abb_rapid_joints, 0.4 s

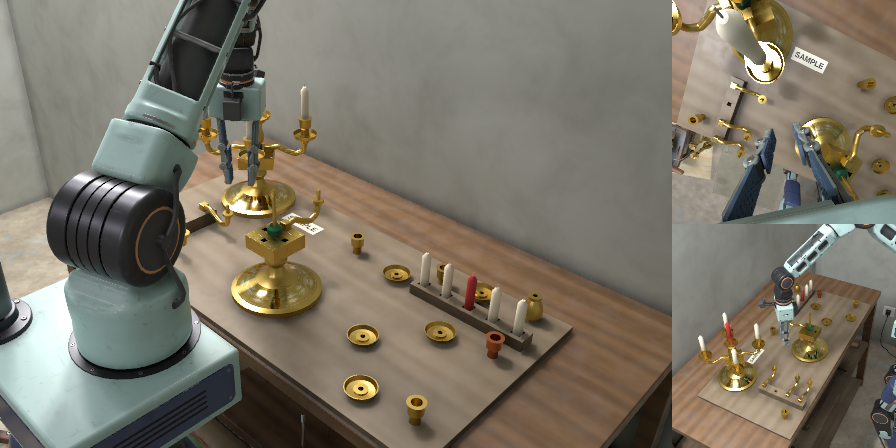R joints -19 47 31 84 -26 55 16, 475 365 994, 0 3 -100, 64 -77 -2, 31. Torso joints 441. Base. Camera -275 -616 1613, 62 60 -51, 70 -71 1
MoveAbsJ [-18.7,46.9,31.0,83.8,-25.6,55.5,16.0], vmax, fine, tool0;
g_MoveTo 31.2;
Set_torso [441.4];
Set_base [0.0,0.0,0.0];

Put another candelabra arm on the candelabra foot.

MoveAbsJ [-23.5,54.6,35.3,71.1,-30.6,61.4,3.5], vmax, fine, tool0;
Set_base [-0.2,0.1,0.0];
